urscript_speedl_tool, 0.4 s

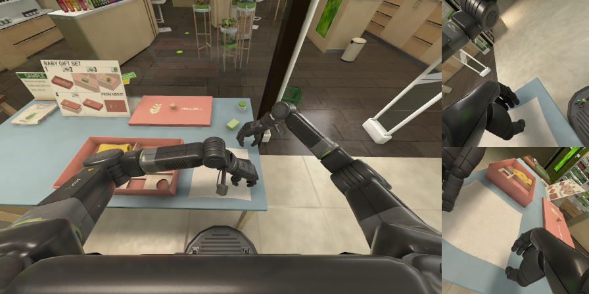R 127 551 430, 0 100 1, -99 0 10, 32, tips 15 23 124, 21 70 125, 4 70 125, -12 71 122, -28 73 109. L 85 544 229, -1 100 0, -100 -1 -4, 32, tips 15 -23 124, 21 -70 125, 4 -71 125, -12 -71 122, -28 -73 109. Base. Head 0 52. Camera 615, 0 80 60, 100 0 0

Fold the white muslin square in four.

speedl(in_tool([0.001, 0.004, 0.021, 0.00, 0.01, -0.12]), a=5) # right
rq_move(169) # right
set_thumb([0.000, 0.000, 0.000]) # right
set_index([0.000, 0.000, 0.000]) # right
set_middle([0.000, 0.000, 0.000]) # right
set_ring([0.000, 0.000, 0.000]) # right
set_little([0.000, 0.000, 0.000]) # right
speedl(in_tool([0.033, -0.062, 0.037, -0.01, 0.00, 0.15]), a=5) # left
rq_move(169) # left
set_thumb([0.000, 0.000, 0.000]) # left
set_index([0.000, 0.000, 0.000]) # left
set_middle([0.000, 0.000, 0.000]) # left
set_ring([0.000, 0.000, 0.000]) # left
set_little([0.000, 0.000, 0.000]) # left
set_base([0.000, 0.000, 0.000])
set_head([0.00, 0.00])
